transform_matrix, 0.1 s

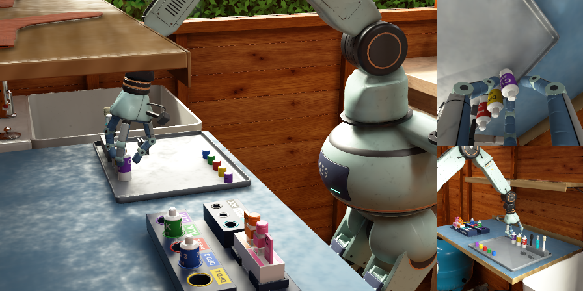R 551 -61 60, 23 0 -97, 96 14 22, 42, tips 0 -29 146, 25 14 146, -26 14 146. Base. Camera 718 1226 512, -27 -91 -32, -96 29 -1
matrix: -0.136 0.964 0.227 0.551 0.990 0.139 0.001 -0.061 -0.030 0.225 -0.974 0.060; gripper: 0.042; thumb: 0.000 -0.029 0.146; index: 0.025 0.014 0.146; middle: -0.026 0.014 0.146
base: 0.000 0.000 0.000

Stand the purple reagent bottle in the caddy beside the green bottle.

matrix: -0.136 0.964 0.228 0.551 0.990 0.140 0.000 -0.061 -0.032 0.226 -0.974 0.060; gripper: 0.036; thumb: 0.000 -0.025 0.146; index: 0.021 0.012 0.146; middle: -0.022 0.012 0.146
